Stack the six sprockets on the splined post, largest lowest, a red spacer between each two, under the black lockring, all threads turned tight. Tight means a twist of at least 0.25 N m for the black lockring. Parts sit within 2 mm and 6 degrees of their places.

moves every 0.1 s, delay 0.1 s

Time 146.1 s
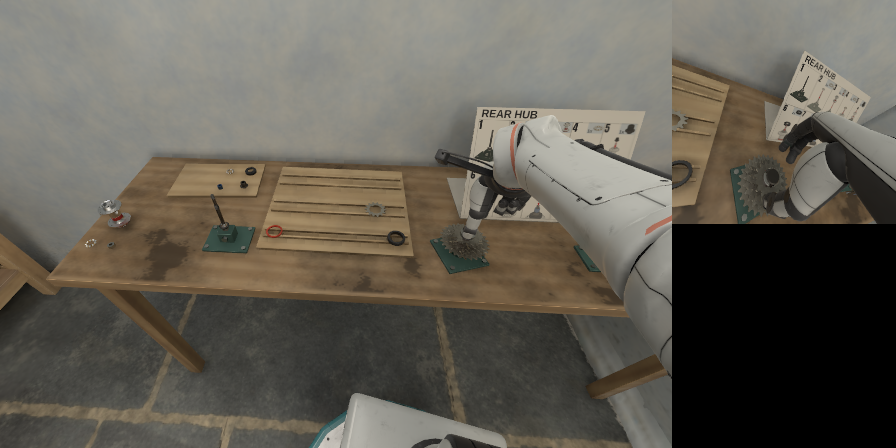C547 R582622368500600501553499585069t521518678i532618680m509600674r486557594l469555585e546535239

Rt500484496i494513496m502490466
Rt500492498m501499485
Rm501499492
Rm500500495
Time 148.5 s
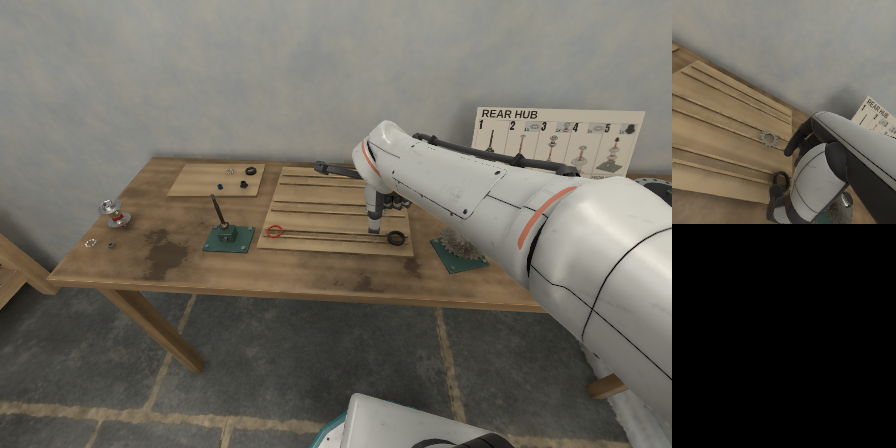C547 R525627374502600501532498595034t522528663i522606667m509562605r486557594l469555585e549534246

R448506506501492502500t501502497i501498495
R448507506500492501500t500499500i500501499
R448507505500492501500t499496503
R449507506500492502500
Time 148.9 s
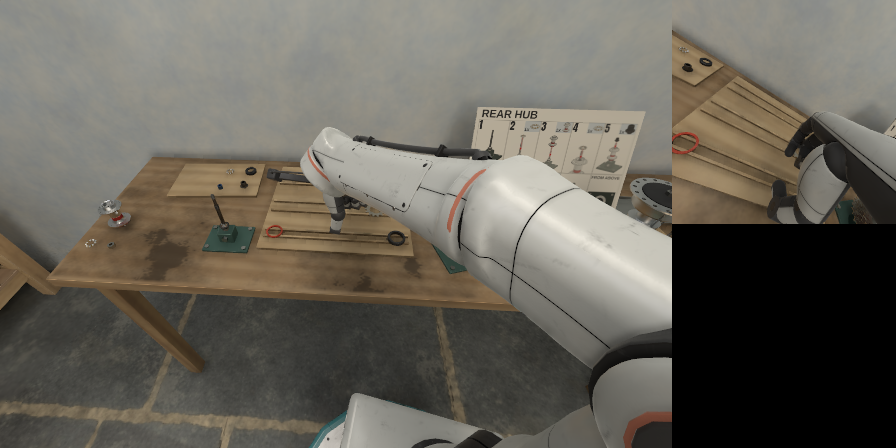C547 R502630376501600502521498598030t523531658i523603660m509562605r486557594l469555585e545534255

R447506506501493502500
R449507506501494501500
R449508506500495501500
R453510506500495502500
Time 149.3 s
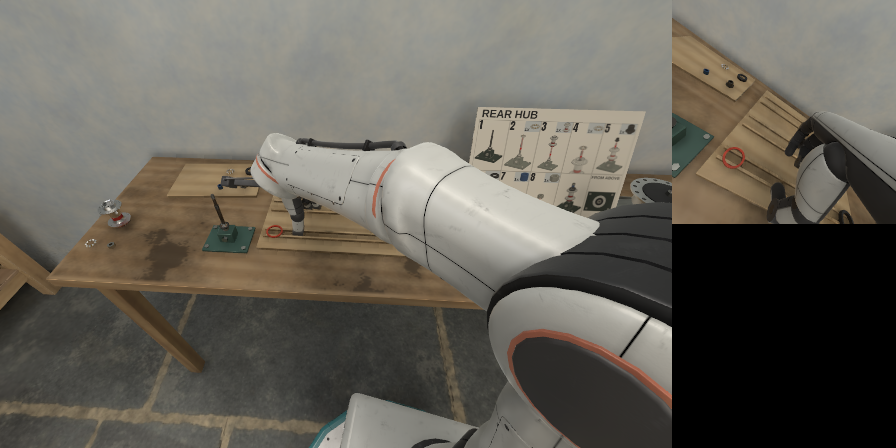C547 R479633379501600502511498599033t522529661i522604661m509562605r486557594l469555585e537536265

R461514504
R473516503501498501500
R487515501
R497512500
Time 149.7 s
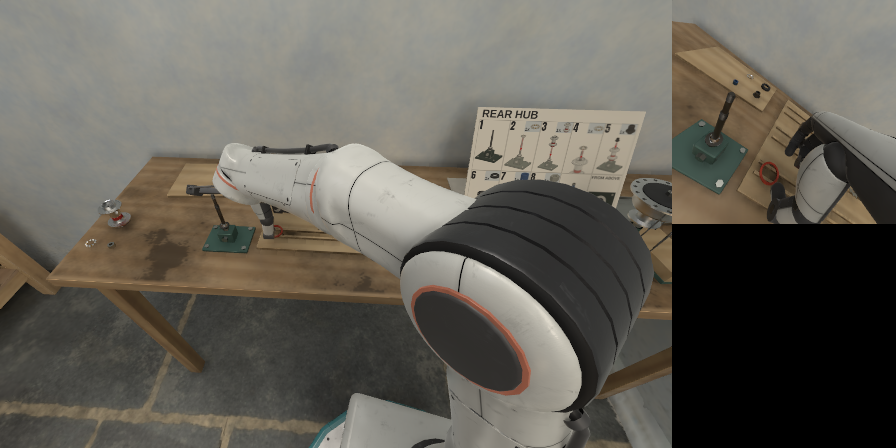C547 R461639381501600502505498600033t522529660i522604661m509562605r486557594l469555585e528540273

R501507500
hold
R501500500
R501499499
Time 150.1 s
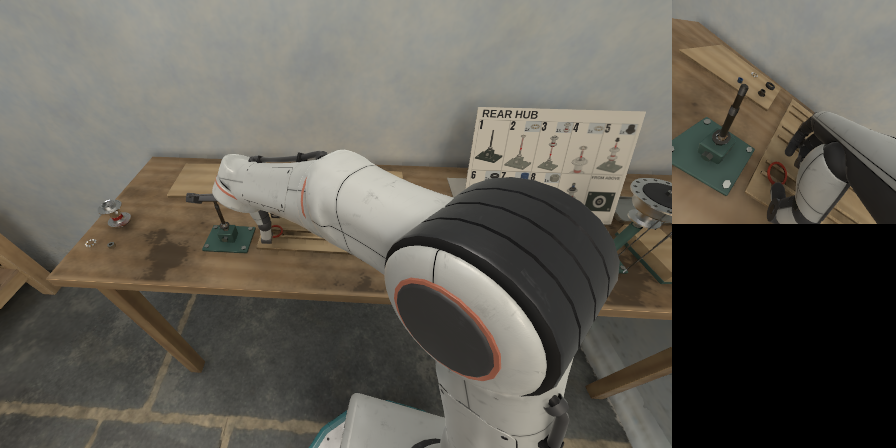C547 R460643381500600502505498600033t522529660i522604661m509562605r486557594l469555585e527541274

hold
hold
hold
hold
R501506500
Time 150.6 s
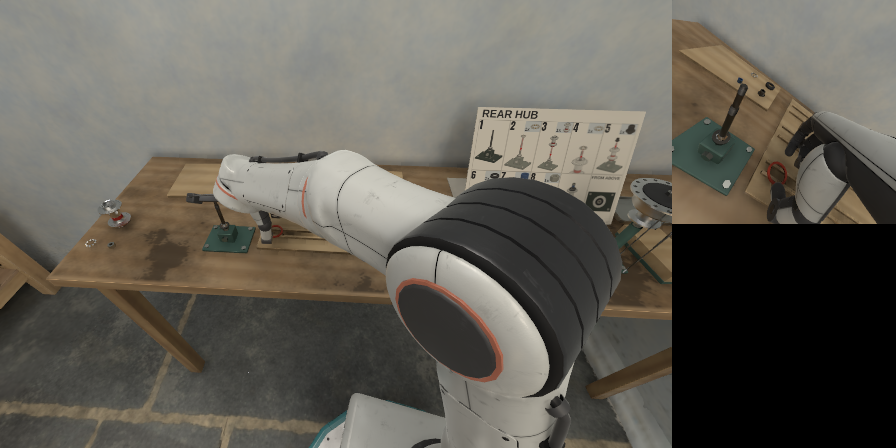C547 R460643381500600502505498600033t522529660i522604661m509562605r486557594l469555585e527541274

R502512500
R502514499
R501511499
R501507499
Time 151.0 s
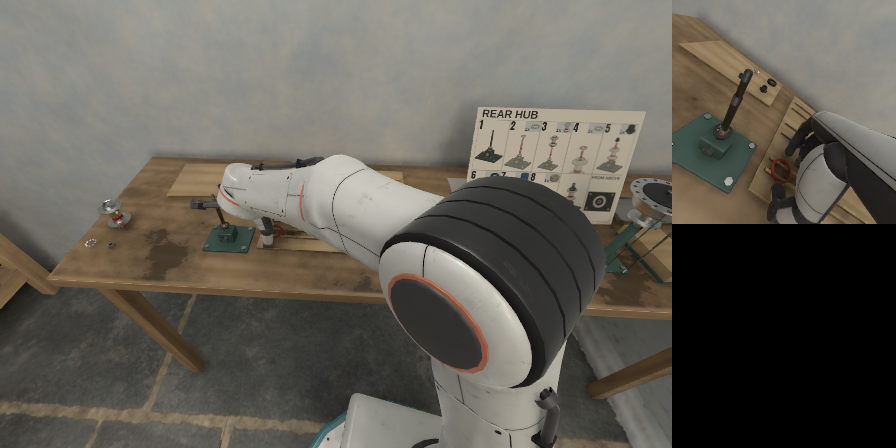C547 R460648381500600502505498600033t522529660i522604661m509562605r486557594l469555585e526541275

hold
hold
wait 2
Rt501505494i501495495
hold
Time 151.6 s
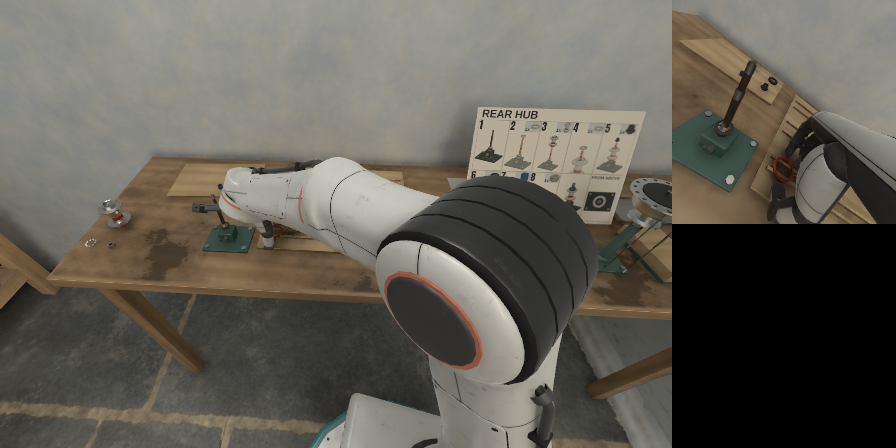C547 R460649381500600502505498600032t522529660i522604661m509562605r486557594l469555585e525542276

hold
Rt500501499i500497499
Ri501495500
Rt501501500i501495500
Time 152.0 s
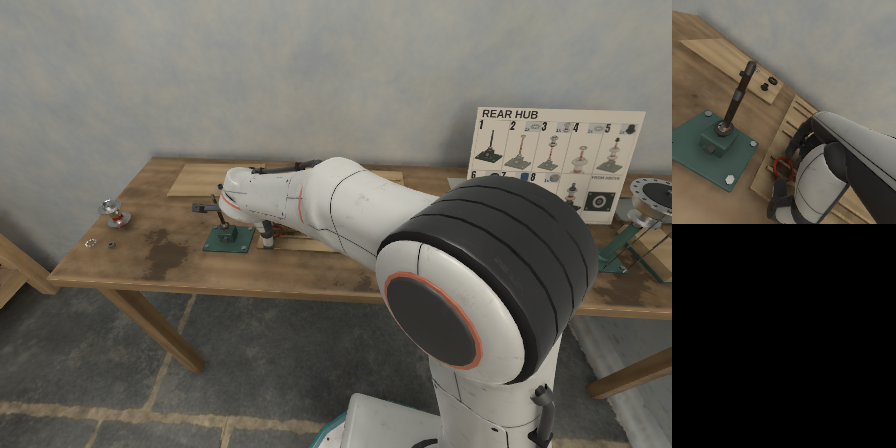C547 R460649381500600502505498600024t523534655i524598656m509562605r486557594l469555585e525542276

Rt501504500i501495500
Rt501506500i500495500
Ri500495500
Rt500502499i500498499r500500499
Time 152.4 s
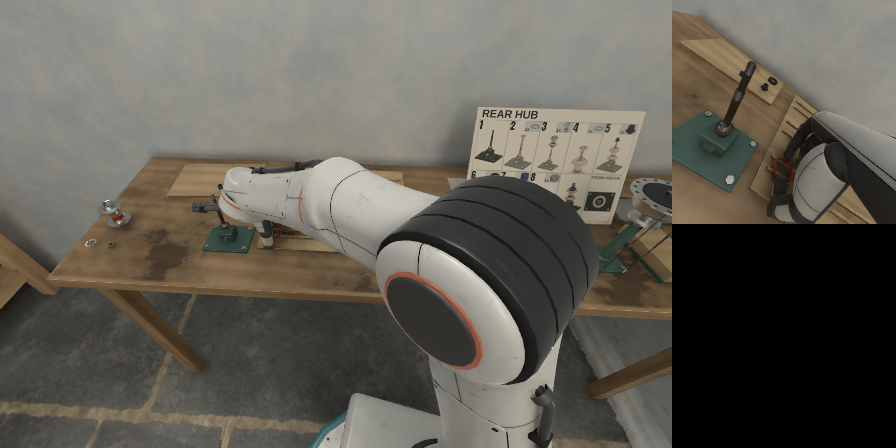C547 R460649381500600502505498600020t524536655i524594657m509562605r486557594l469555585e525542276

Rt500504498i501496497m500500497r500500496l501501497
Rt500506497i501494496m500499495l501501496
Rm500500495r500500496
Rt500507498i501493498m500500495r500500496l501501496
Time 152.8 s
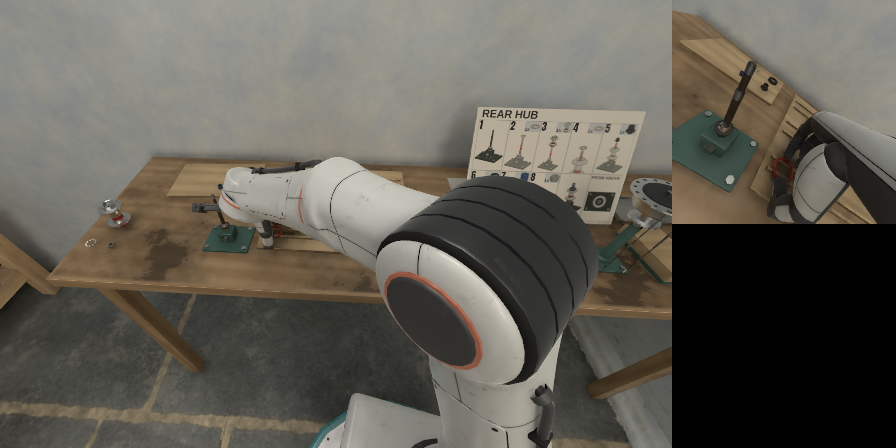C547 R460649381500600502505498600020t524536655i524594656m509561602r486557591l470556582e525542276

Rm500500496r500500496
Rm500500496r500501496l501501497
R501494500t501507498m500500496r500501496l500501497
R501486500m500500496r500501496l500501497
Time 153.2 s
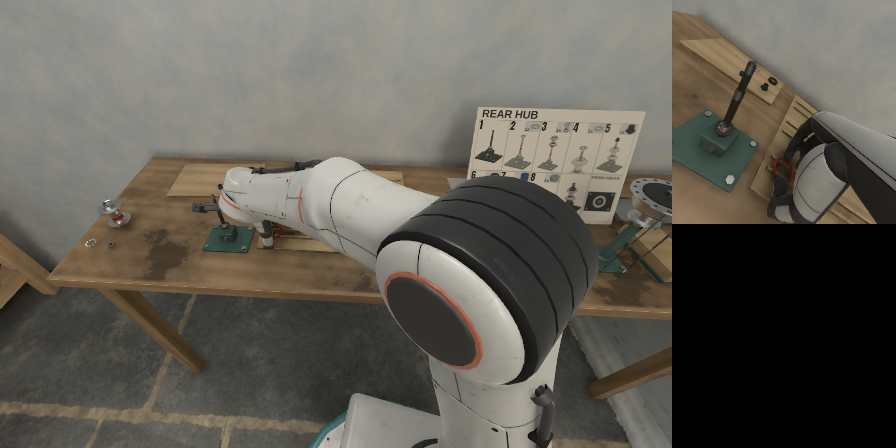C547 R460649381500600502505498600020t523536655i524593657m509562596r486558586l470558577e525542276

R506477499m500500496r500501496l500501497
R516471497m500501496l500501497
R530472495r499501497
R544479494m500502498r499502498
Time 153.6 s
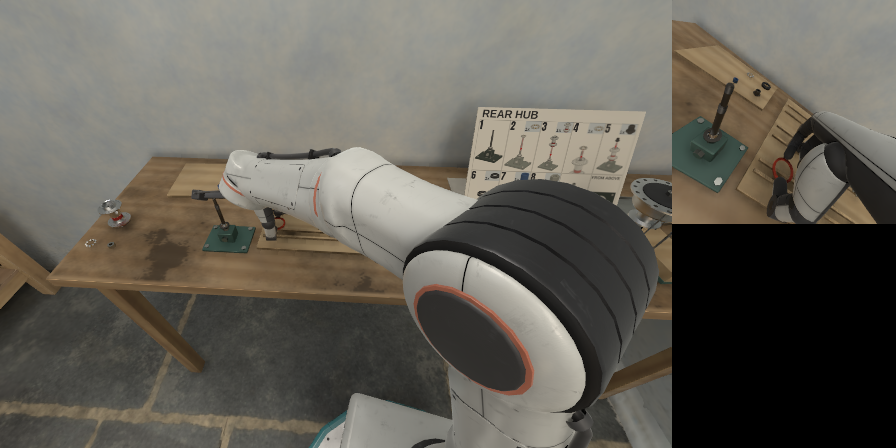C547 R465639380500600503505497600021t524536655i524593657m509562590r486559581l469559573e529540272

R551488493
R554492493
R555493493
R555494492
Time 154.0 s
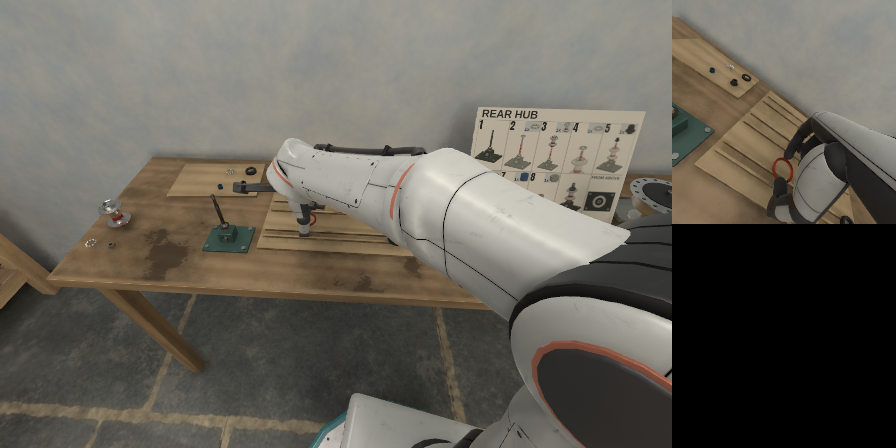C547 R487634378500600503505497600021t524536655i524593657m509564589r486560580l469559573e540535262

R555494492
R555494493
R555494493
R554494492
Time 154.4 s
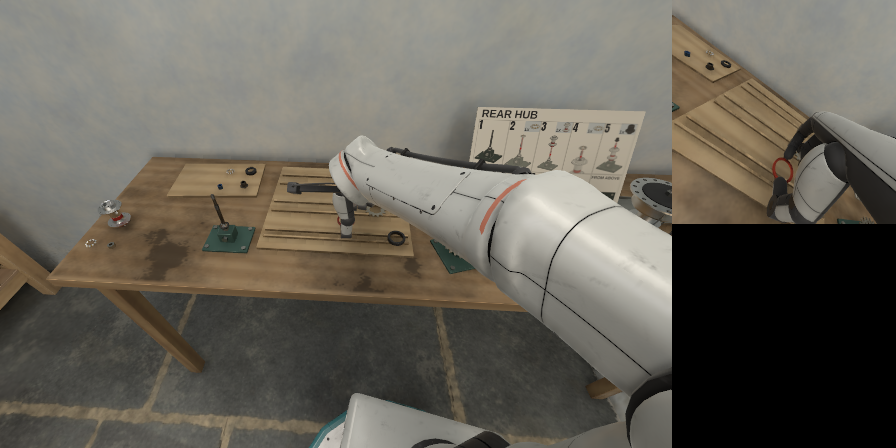C547 R511632375499600503505497600021t524536655i524593657m509564589r486560580l469559573e548534250

R554494492
R555494493
R555494493
R556494493
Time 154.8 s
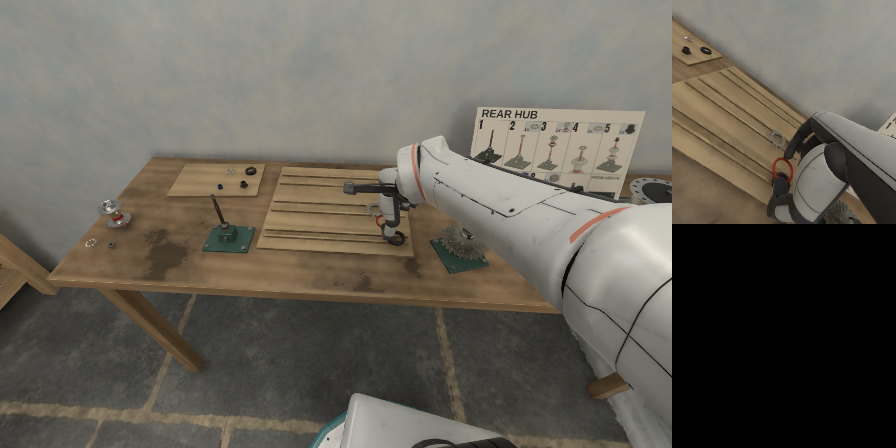C547 R535630372499600503505497600021t524536655i524593657m509564589r486560580l469559573e550535241

R554494493
R555494492499501499500
R555494492
R554495493
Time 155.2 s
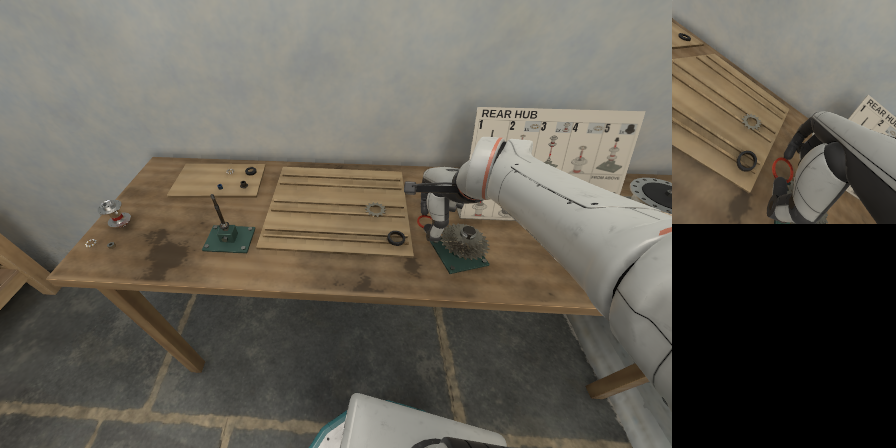C547 R559627369499600502506498600021t524536655i524593657m509564589r486560580l469559573e547535237

R548498494
R541502495
R530506496
R516509497
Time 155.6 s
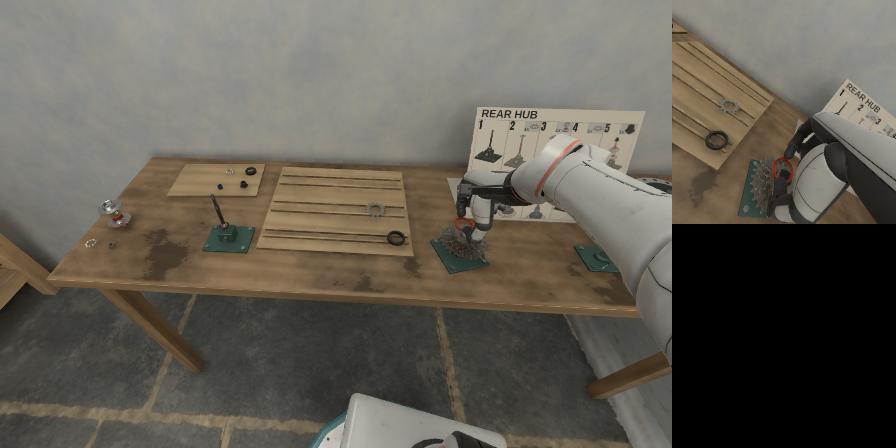C547 R578627367499600502506498600021t524536655i524593657m509564589r486560580l469559573e545535240

R506508498
R501505499
R500502500
hold
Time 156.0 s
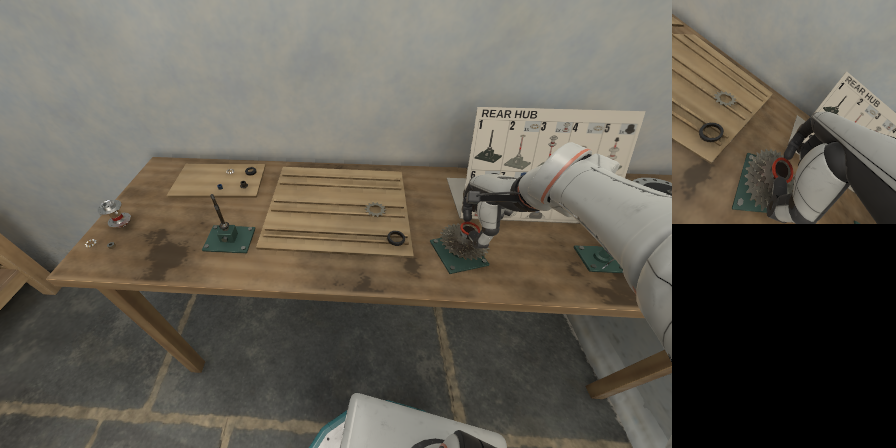C547 R581630367500600502506498600021t524536655i524593657m509564589r486560580l469559573e545535242

hold
hold
R500500500
R502501501
R503503502
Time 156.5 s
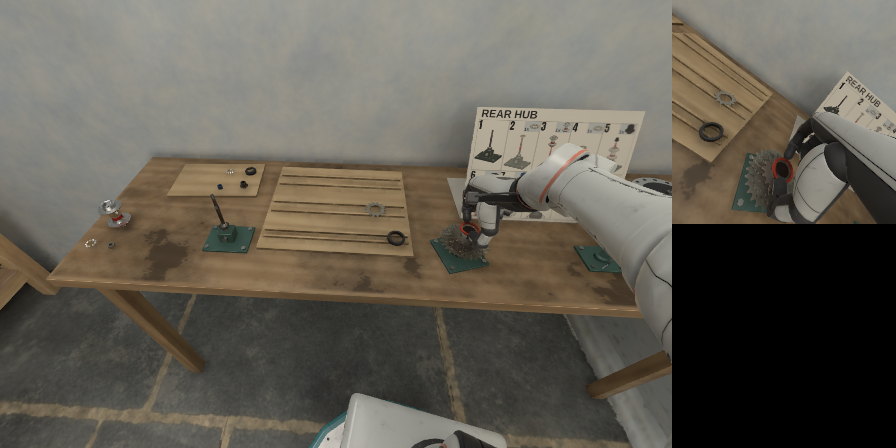C547 R581630367500600502506498600021t524536655i524593657m509564589r486560580l469559573e545534242

R502504502
R501504501
R501504500
R501505499
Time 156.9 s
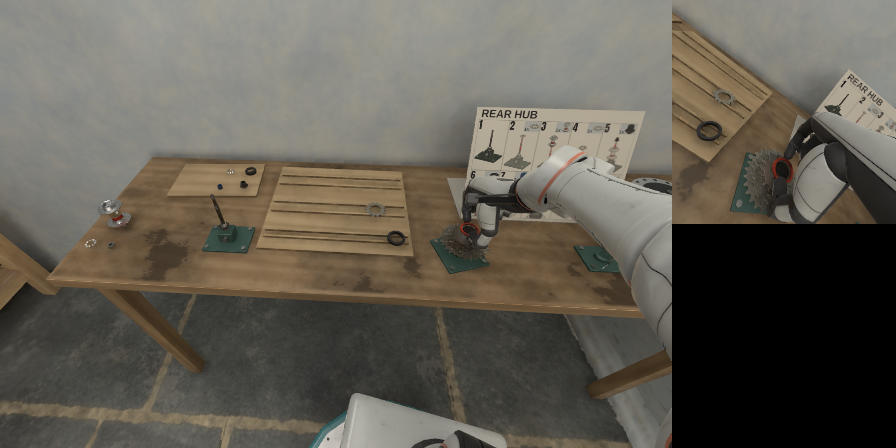C547 R582632368500600502506498600021t524536655i524593657m509564589r486560580l469559573e546534244

R500505499
R500505499
R500505500
R500503500
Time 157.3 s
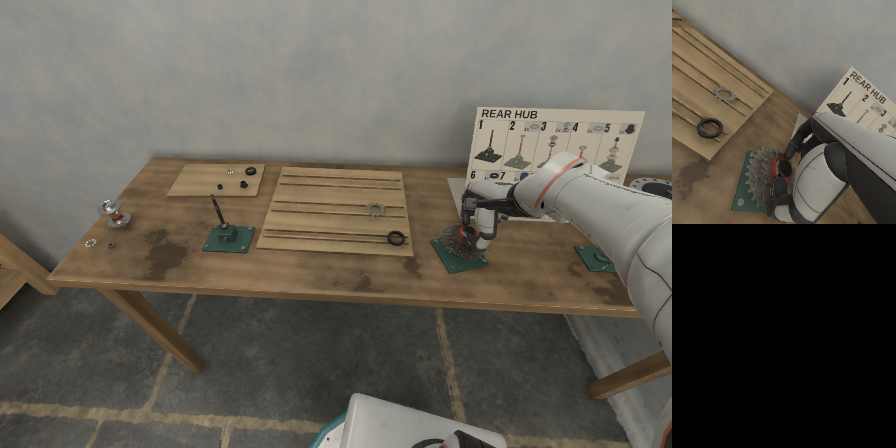C547 R582634368500600502506498600021t524536655i524593657m509564589r486560580l469559573e546534245

R500501499
hold
hold
Rt500505498i501495498r500501499
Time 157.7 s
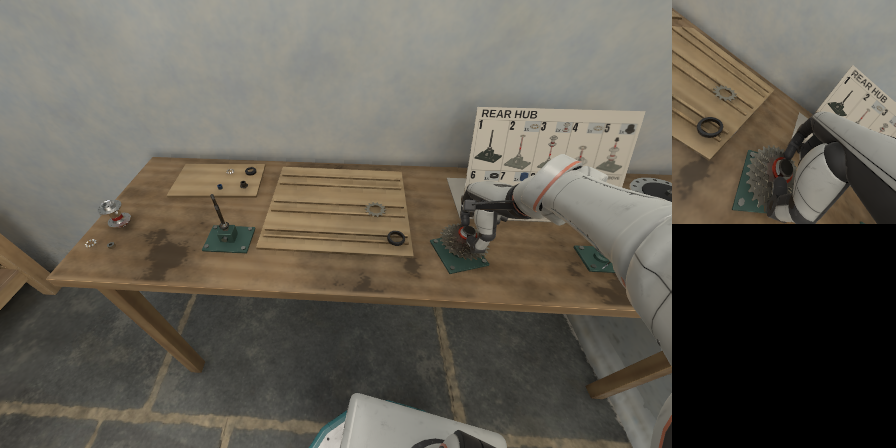C547 R582635368500600502506498600021t524536655i524593657m509564589r486560580l469559573e547534245

Rt500502499i500498499
Rt500499500i500501500r500499500
Rt500498500r500499500
Rt500497500i500502500
Rt499496500i499506500m500499505r500499502l501498503
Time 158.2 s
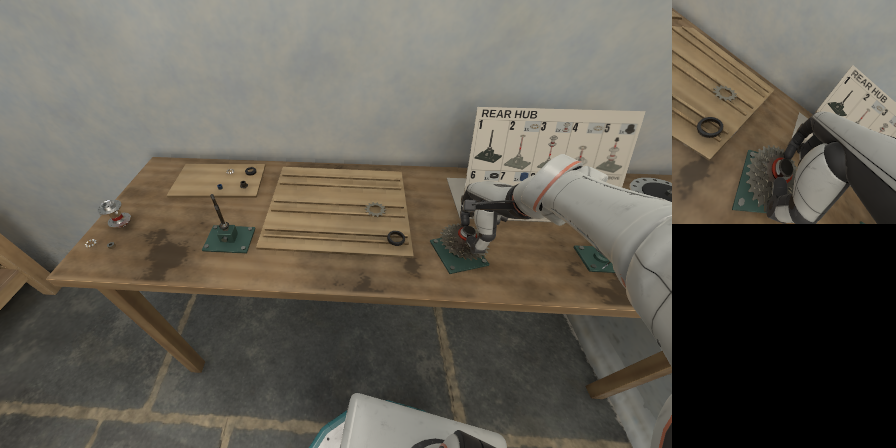C547 R582635368500600502506498600023t524535655i524594657m509564589r486559580l469559573e547534245

Rt499498500m500499508r500499505l500499505
Rm500499508r500499505l501496506
Rt500501500m500500509r500499509l501498507
Rm500499508l501499506
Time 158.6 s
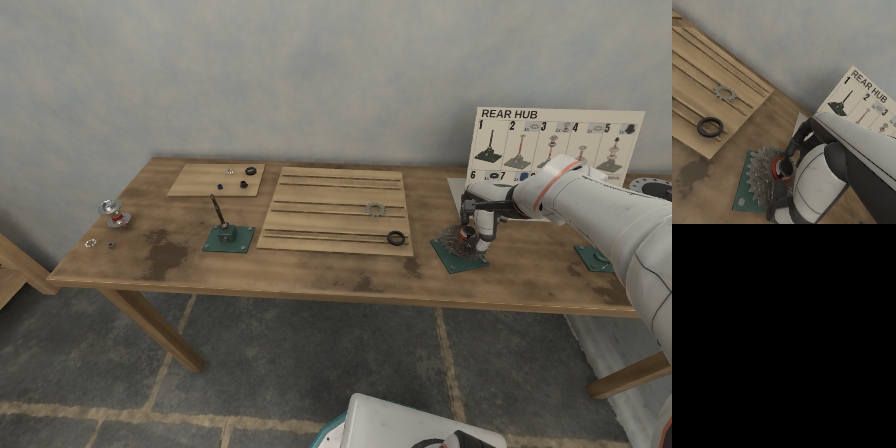C547 R582635368500600502506498600028t523532655i523600657m509562598r486558585l469556578e547534245

R500498500r500500506
R500492500m500500503l500500502
R500484500r500500502l500500502
R501476499
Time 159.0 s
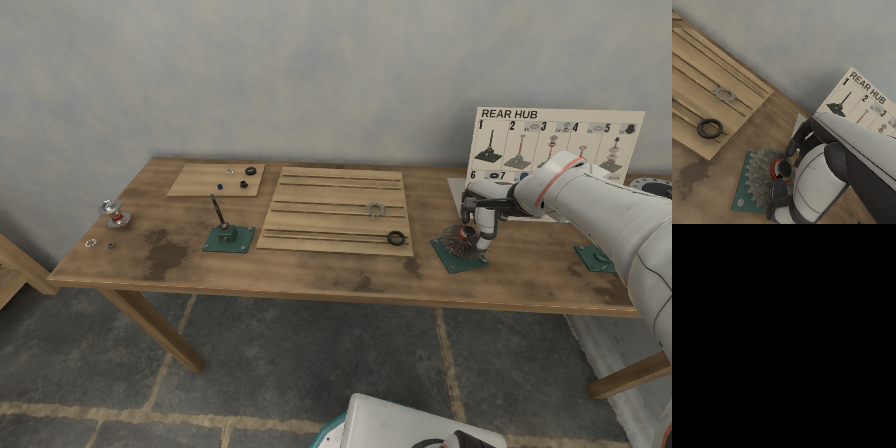C547 R582633368500600502506498600026t523533655i523600657m509562605r486557593l469556584e546534245

R501473499
R500477500
R500485500
R500492499
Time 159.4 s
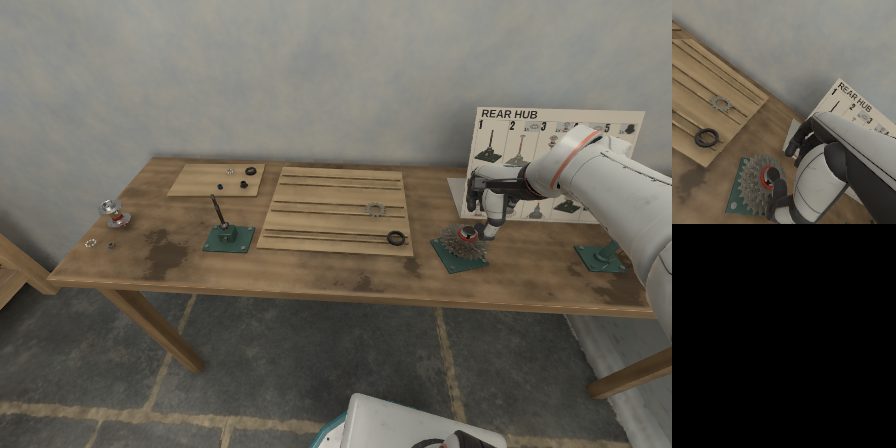C547 R582623368500600502506498600027t523533655i523600657m509562605r486557593l469556585e545535242

hold
hold
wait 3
Rt501497505i500505507m500500506
Rt501485516i501520518m499502528
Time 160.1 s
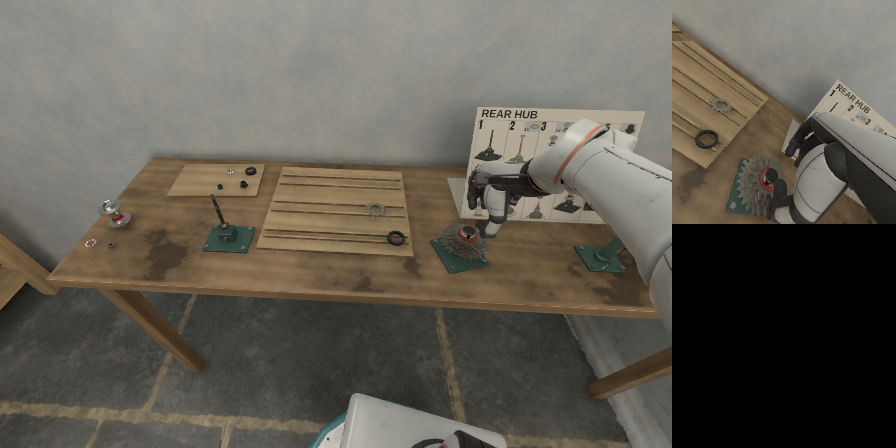C547 R582622368500600502506498600027t523533655i523600657m509562606r486557594l469556585e545535241

Rt503470522i506537520m498531559
Rt501461514i506534511m500576561
Rt498468503i508523501m501572538
Rt496483498i506509499m502542510
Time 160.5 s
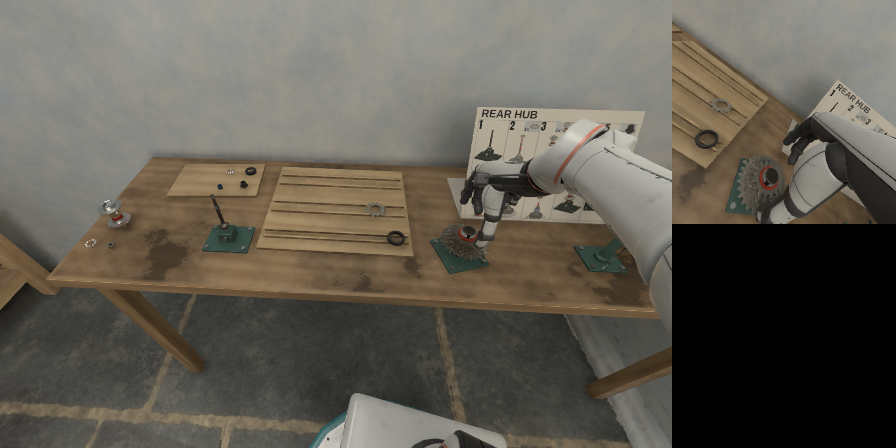C547 R582622368500600502506498600111t525496677i529641678m507615676r486557594l469556585e545535241

Rt497493498i504505499m501521500
hold
hold
hold
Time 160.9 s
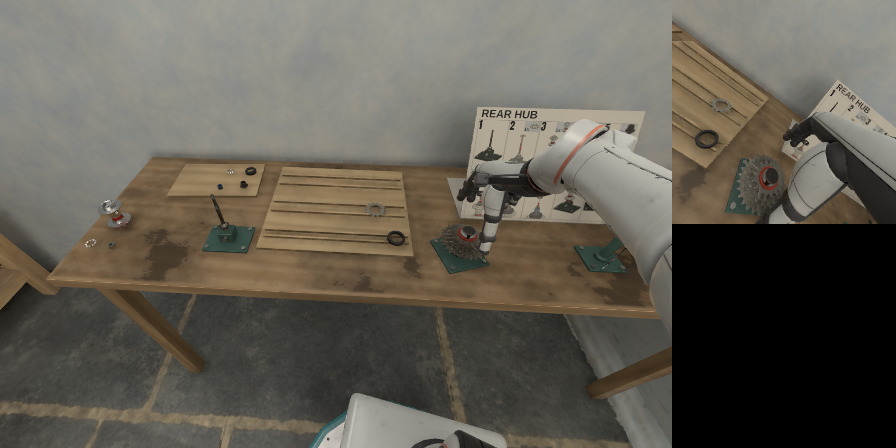C547 R582622368500600502506498600136t522484675i534649677m509648678r486557594l469556585e545535241

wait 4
R497496502t500512502i500495501m500494500
R493494505t500517502i500489501m500489500
R486496510t500516501i500487500m500488500
R479500515t500511500i500489500m500488500
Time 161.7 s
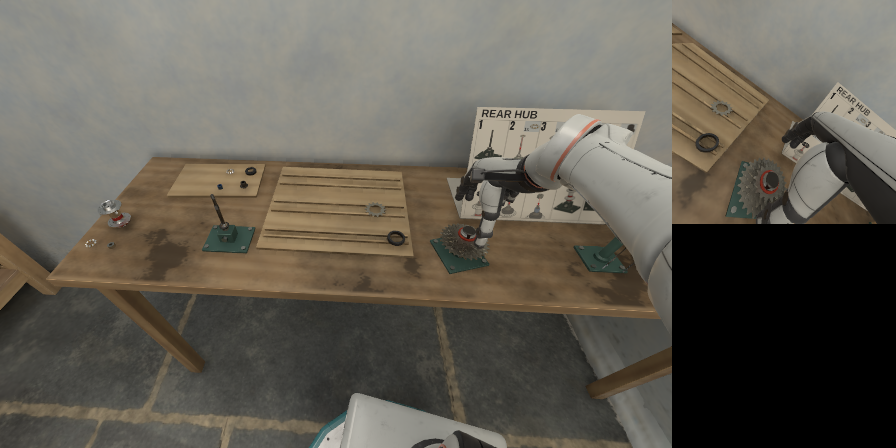C547 R580620369500600502506498600120t522498677i534639678m509640678r486557594l469556585e545535241

R473504519t500511500i500489500m500488500
R468506522t500513500i500488500m500488500
R466508523t500512500i500489500m500488500
R465508524t500510500i500489500m500488500
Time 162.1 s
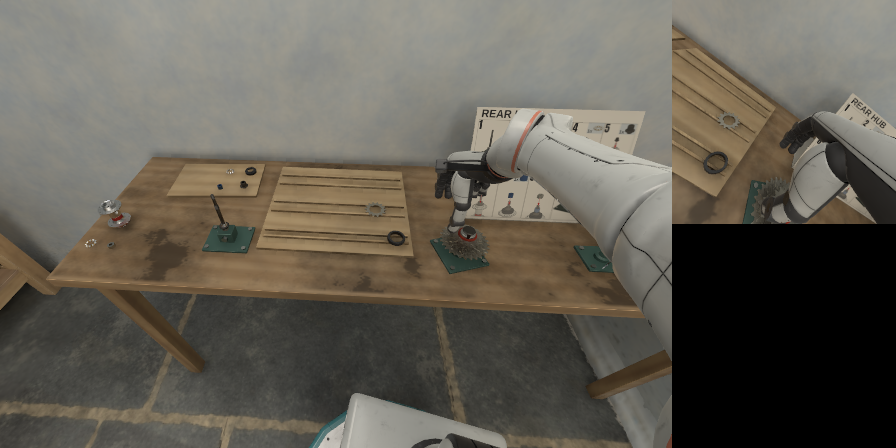C547 R567622378500600501506499600089t522513677i533623678m509625678r486557594l469556585e547534245

R465509524500499501500t500508500i500488500m500488500
R466508524t500500499i500499500m500499500l501500499
R465509524t500508499i500496500m500496499r500500497l501500497
R465508524t499501500i500497500m500497500r500500501l501500500
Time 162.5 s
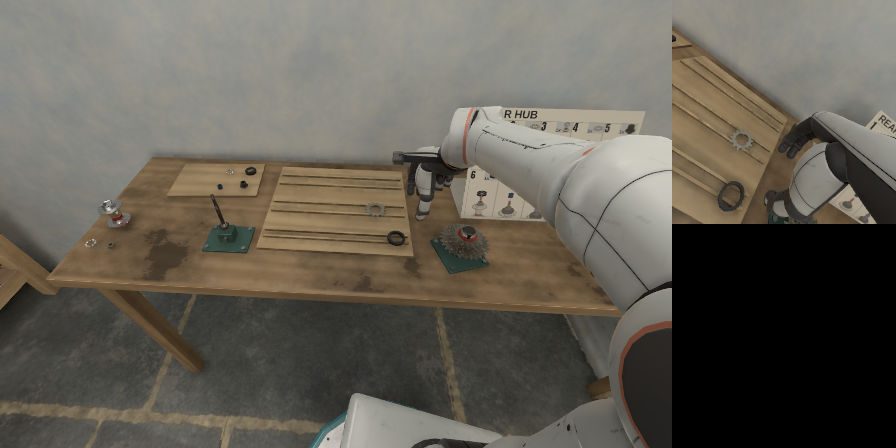C547 R552626389500600500505500600073t522521676i533614678m509615678r486557593l470556584e549534255

R465509524t500504500m500496500r499500500l501500500
R466510523t501512499i500492499m500492499r500500497l500501498
R471512520t500499500i500499500m500499500r500500501l500500501
R475514517
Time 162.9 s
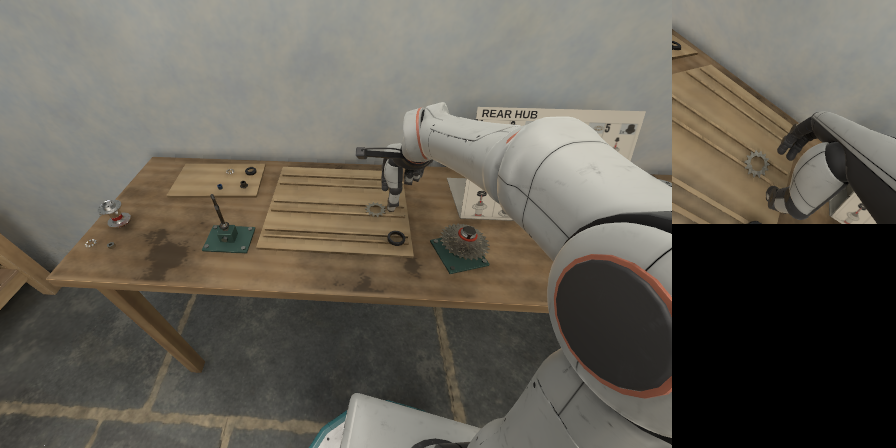C547 R536631399500600500505500600055t522530676i533607678m509607677r486557591l470556582e548536266

R484515510
R492514504
R498511501
R501507500
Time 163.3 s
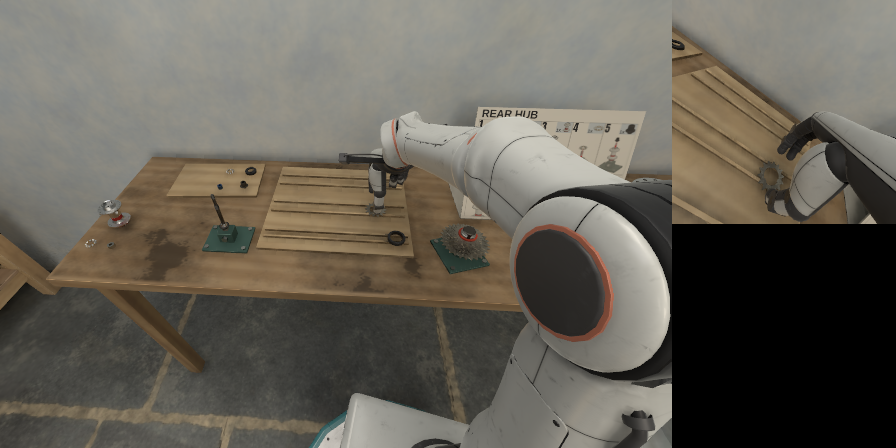C547 R530638403500600501505499600065t521523676i533609678m509610678r486557594l470556585e546538273

R501504499
hold
hold
hold
hold
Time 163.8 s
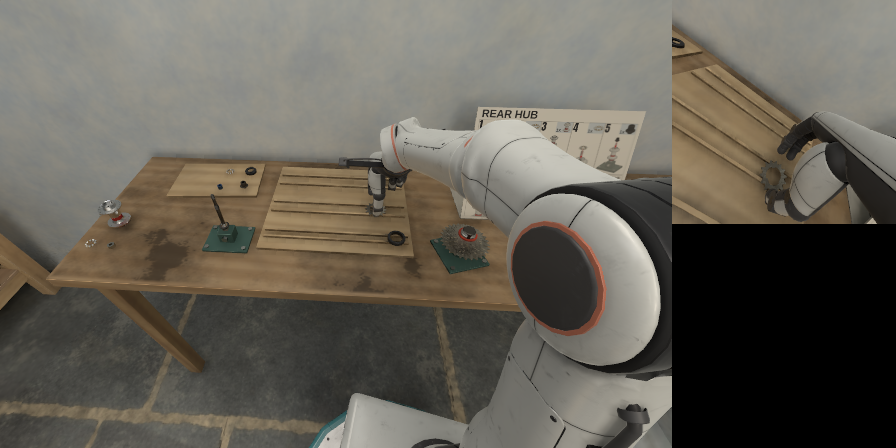C547 R530639403500600501505499600065t521523676i533609678m509610678r486557594l470556585e546538274

hold
R502499498
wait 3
R501504498t500505500i500495500m500495500
R501510498
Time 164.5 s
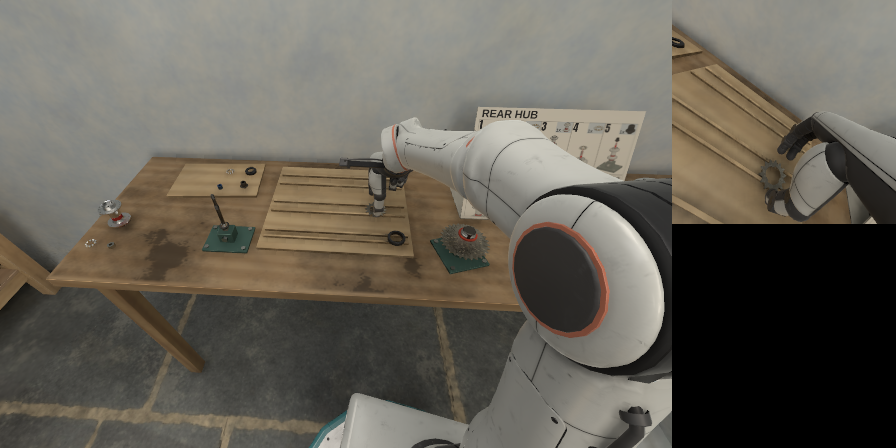C547 R530639403500600501505499600065t521523676i533609678m509610678r486557594l470556585e546538274

R501512498i500495500m500495500
R501509499t500504500i500494500m500496500
R501505499m500496500
R500501499t500503500i500494500m500496500
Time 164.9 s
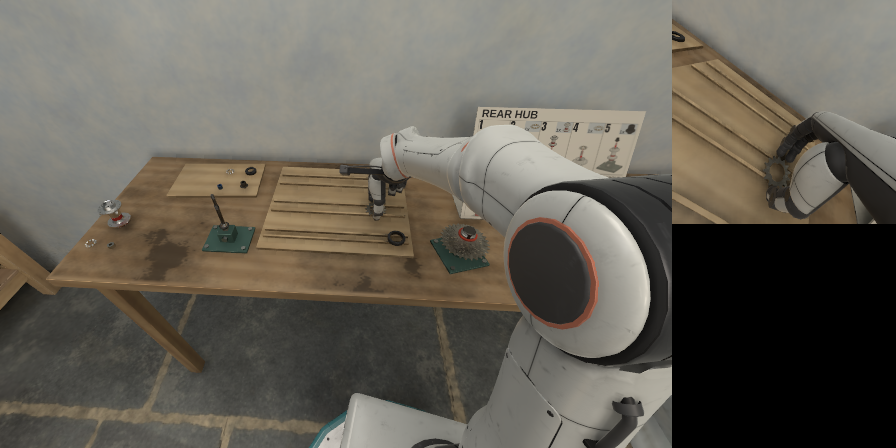C547 R530644403500600501505499600053t521528676i533603678m509603678r486557594l470556585e546538275

Rt500504500i500501500m500496500
Rt500499500i500501500m500496500
Rt500499500i500498500m501500500
Rt500506499i500494499m500498499r500500498l500500498
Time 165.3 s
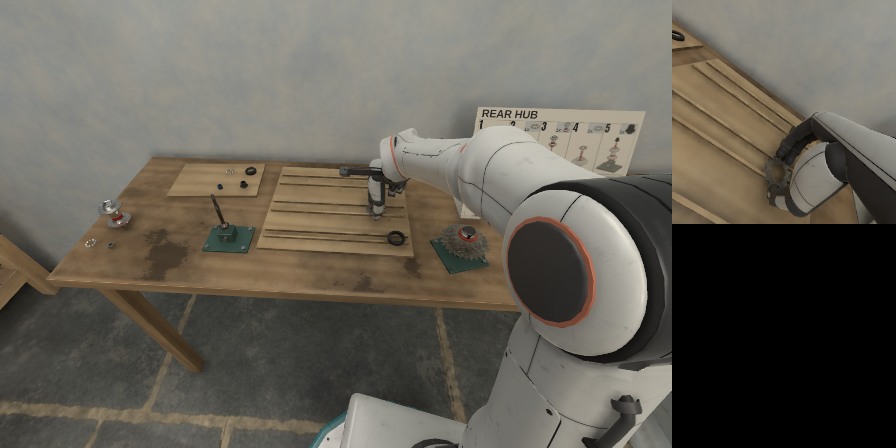C547 R530644403500600501505499600048t521530677i534601678m509599678r486557594l470556585e545538275

Rr500500497l500500497
R501499499t501507499r500500496l500500497
Ri500497500m500498500r500501497l501501497
R501499499t501505500i499497500m500497500r500501497
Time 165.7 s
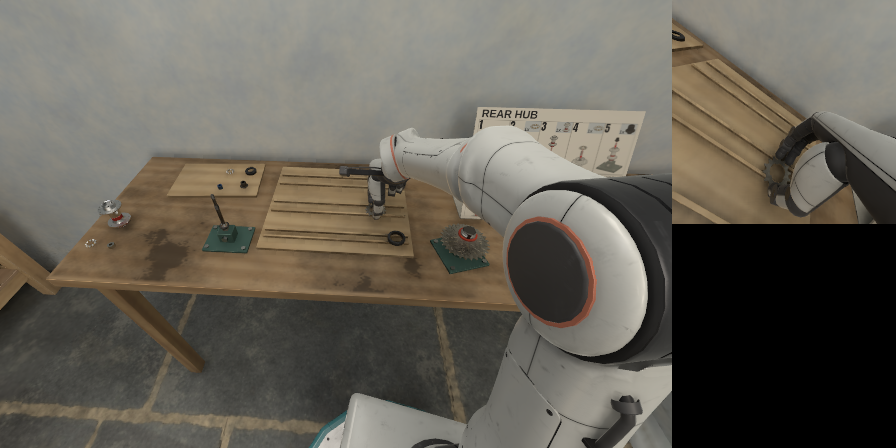C547 R530644403500600501505499600042t521534676i534597678m509598677r486557591l469556582e545538275

Rt500506499i499496499m500496499r500501497l501501498
Rt500506499i499495499m500496499l500500498
R501499499t500507499m500495499r499501498l500500498
Rt500508499i500496500r499501498l500500498
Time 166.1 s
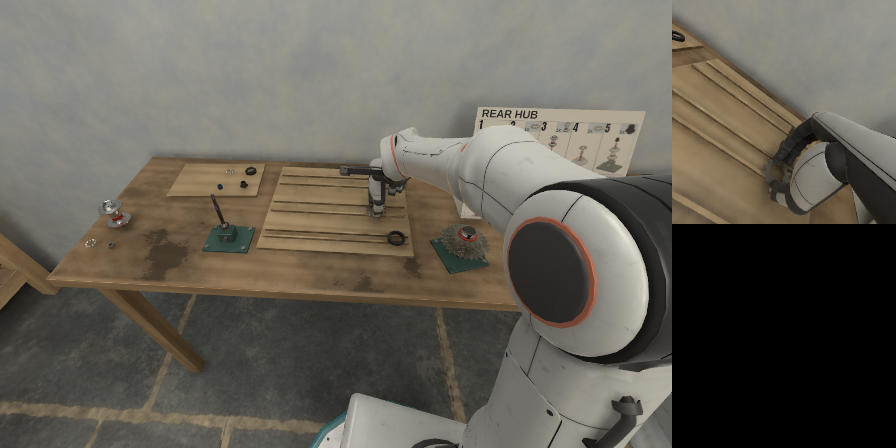C547 R530644403500600501505499600036t522538676i533593677m509597678r486558587l470557579e545538275

Rm500494498r500501498
R500498499t501510498i500496499r500500498l500501498
hold
Rt501511497i499495498m500493497r500501498
R501498499t501513497l501500499
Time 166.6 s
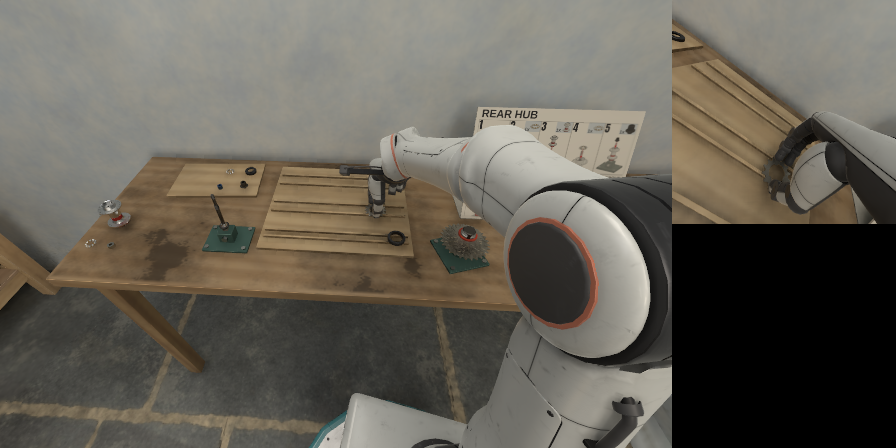C547 R530644403500600501505499600035t522538676i533592677m509596678r486559584l469558576e545538275

hold
Rt501515497i499494499m500492498r500500498l501501498
Rt501516496i499493499r499501498
hold
Rt501517495m500490496r500501498l500500499
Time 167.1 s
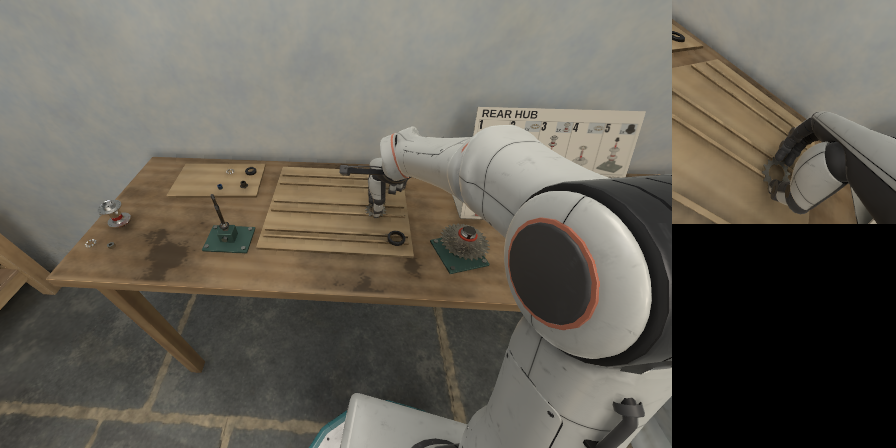C547 R530644403500600501505499600035t522538676i533592678m509596678r486560582l470559574e546538275

R500497499t501518495i499492497
R501491499
R502483498
R506476495500499500500i499492498r499501499l500501499
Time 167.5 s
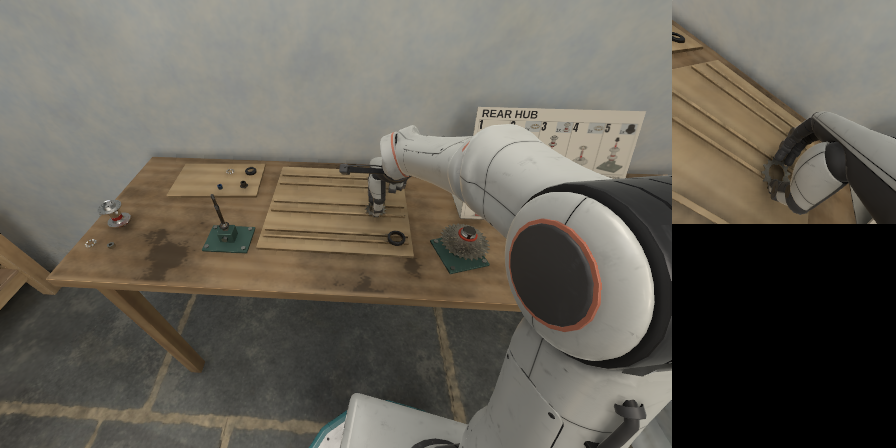C547 R530642403500600501505499600035t522538676i533592677m509596678r486561581l469559573e546538274

R513471490500498500500
R524472483499496500500
R533477475499493500500
R538484471500491500500
